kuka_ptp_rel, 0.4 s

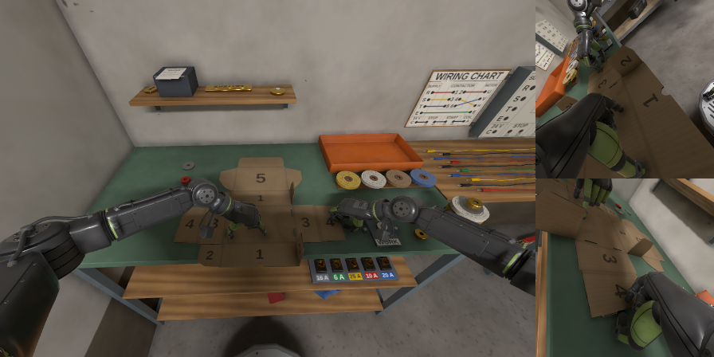R joints 39 62 -60 92 94 -35 -37, 486 -269 -2, 10 11 -99, 66 74 15, 10, tips 18 30 106, 18 65 108, 6 43 75, -10 40 66, -21 39 60. L joints 63 33 -83 90 91 -51 -42, 453 40 14, 2 -1 -100, -3 100 -1, 65, tips 17 9 122, 15 -100 125, 6 -44 74, -10 -40 66, -21 -39 60. Torso joints 471. Base. Camera 100 -4 595, 72 -3 -69, -5 -100 0

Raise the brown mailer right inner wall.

R: PTP_REL {A1 0.21, A2 0.18, A3 -0.13, A4 0.71, A5 -0.71, A6 0.00, A7 1.07}
R: GRIP(14.6)
R: SET_thumb({thumb_x 0.1, thumb_y -1.3, thumb_z 1.1})
L: PTP_REL {A1 0.00, A2 0.03, A3 0.00, A4 0.06, A5 -0.03, A6 0.00, A7 0.04}
L: GRIP(50.4)
L: SET_index({index_x 0.2, index_y 1.4, index_z 0.6})
